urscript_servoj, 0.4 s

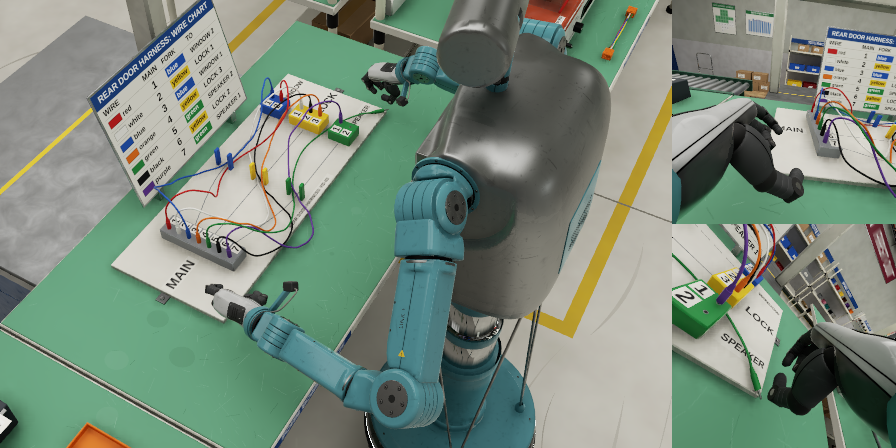R joints -4 28 -1 119 3 -67 23, 434 -360 57, 14 -17 -98, 97 -16 17, 6, tips 18 32 106, 18 62 108, 6 43 74. L joints -30 51 8 113 77 -13 24, 398 333 91, 38 -68 -63, -92 -38 -14, 39, tips 14 -9 115, 15 -84 116, 6 -44 74. Torso joints 391. Base. Camera -252 1070 1443, 32 -56 -77, -87 -49 -1
servoj([-0.0769, 0.4814, -0.0107, 2.0850, 0.0569, -1.1742, 0.3935]) # right
rq_move(239) # right
set_thumb([0.018, 0.032, 0.106]) # right
set_index([0.018, 0.062, 0.108]) # right
set_middle([0.006, 0.043, 0.074]) # right
servoj([-0.5290, 0.8816, 0.1366, 1.9709, 1.3495, -0.2301, 0.4259]) # left
rq_move(150) # left
set_thumb([0.014, -0.009, 0.115]) # left
set_index([0.015, -0.084, 0.116]) # left
set_middle([0.006, -0.044, 0.074]) # left
set_torso([0.391])
set_base([0.000, 0.000, 0.0000])

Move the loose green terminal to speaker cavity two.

servoj([-0.0204, 0.5554, -0.0372, 2.0193, 0.1609, -1.2566, 0.3027]) # right
rq_move(238) # right
set_thumb([0.018, 0.031, 0.106]) # right
set_middle([0.006, 0.044, 0.074]) # right
servoj([-0.6357, 0.9517, 0.2026, 1.9896, 1.4666, -0.2021, 0.3168]) # left
set_thumb([0.014, -0.010, 0.116]) # left
set_index([0.016, -0.084, 0.117]) # left
set_base([0.000, 0.000, -0.0001])
